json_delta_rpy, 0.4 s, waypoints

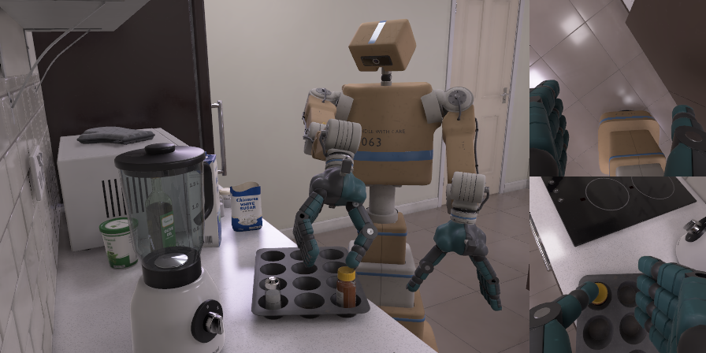R 886 -142 1037, 64 -4 -77, 11 -98 15, 56, tips 0 -42 180, 43 39 183, 14 39 183, -14 39 183, -43 39 183. L 610 148 828, 12 -9 -99, 1 -100 9, 156, tips 0 97 180, 43 -93 183, 14 -93 183, -14 -93 183, -43 -93 183. Camera 1676 -94 1409, -94 -21 -26, -21 98 -4

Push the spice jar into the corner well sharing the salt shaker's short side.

{"right": {"position": {"x": 0.2, "y": -3.4, "z": 0.1}, "rotation": {"roll": -0.2, "pitch": 0.0, "yaw": -0.1}, "thumb": {"thumb_x": 0.0, "thumb_y": 0.2, "thumb_z": 0.1}, "index": {"index_x": 0.0, "index_y": 0.3, "index_z": -0.5}, "middle": {"middle_x": 0.0, "middle_y": 0.3, "middle_z": -0.5}, "ring": {"ring_x": 0.0, "ring_y": 0.6, "ring_z": -0.2}}}
